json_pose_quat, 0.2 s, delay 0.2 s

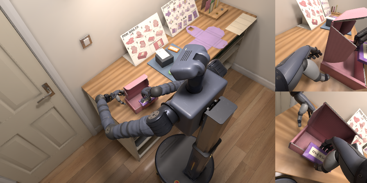R 390 30 922, 0 0 -100, 99 -12 0, 53, tips 15 11 124, 21 80 125, 4 80 125, -12 79 121, -28 77 109. L 535 125 877, -50 -41 -77, -63 78 0, 72, tips 15 -4 124, 21 -90 125, 4 -90 126, -13 -91 121, -27 -93 108. Base. Camera -248 535 2184, 48 -33 -82, -68 -73 -11
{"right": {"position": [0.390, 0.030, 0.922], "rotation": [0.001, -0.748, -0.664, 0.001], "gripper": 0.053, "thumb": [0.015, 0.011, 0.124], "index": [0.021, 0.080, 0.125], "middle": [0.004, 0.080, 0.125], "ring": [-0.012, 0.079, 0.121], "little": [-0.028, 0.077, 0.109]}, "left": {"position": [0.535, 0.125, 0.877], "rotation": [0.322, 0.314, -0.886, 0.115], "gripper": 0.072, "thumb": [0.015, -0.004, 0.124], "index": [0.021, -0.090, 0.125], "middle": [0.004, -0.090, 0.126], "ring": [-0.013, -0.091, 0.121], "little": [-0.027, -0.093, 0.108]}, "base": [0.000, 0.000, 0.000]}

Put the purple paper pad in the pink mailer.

{"right": {"position": [0.454, 0.042, 0.879], "rotation": [0.003, -0.747, -0.665, -0.001], "gripper": 0.039, "thumb": [0.013, 0.027, 0.122], "index": [0.021, 0.072, 0.124], "middle": [0.004, 0.076, 0.124], "ring": [-0.012, 0.076, 0.121]}, "left": {"thumb": [0.015, -0.003, 0.124], "index": [0.021, -0.090, 0.126], "middle": [0.004, -0.091, 0.126]}}
